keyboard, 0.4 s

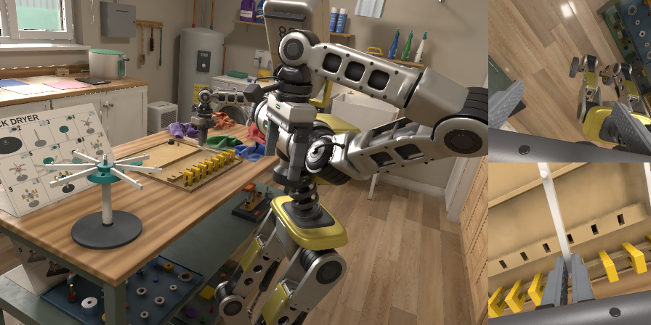R -124 513 1458, 0 100 0, 60 0 80, 7. L 100 243 636, 0 100 0, -29 0 96, 110. Base. Camera 631, 4 37 93, 99 -11 0

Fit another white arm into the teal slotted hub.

R> a38 r25 s85 e7 x7
